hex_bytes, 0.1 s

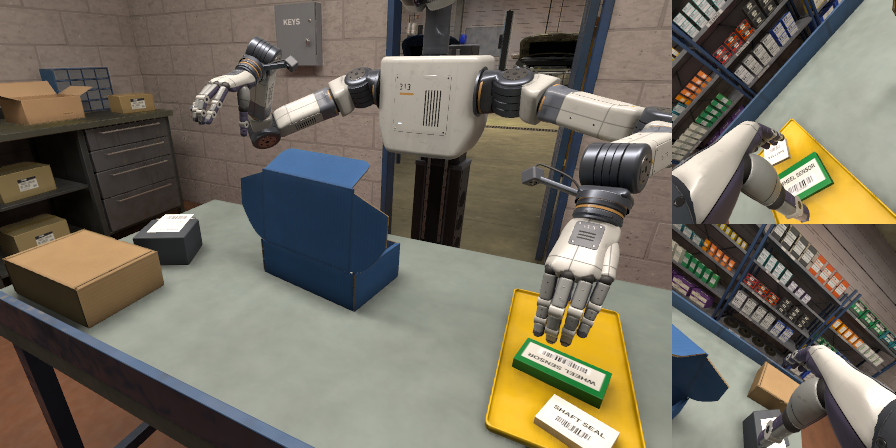R -246 137 876, -18 93 -33, -44 -38 -81, 96, tips 15 -12 123, 21 105 124, 4 106 126, -12 107 122, -28 105 102. L 316 343 466, 1 100 -1, 67 0 74, 96, tips 15 10 124, 21 -102 125, 4 -104 126, -13 -104 122, -27 -101 104. Base. Camera 450, 0 40 92, 100 1 0

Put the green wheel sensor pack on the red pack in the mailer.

8008008008008008000008008008008008008008008008008008008008008008007CB7FF8898027F9804000800800800800800800800800800800800800800800800800800800
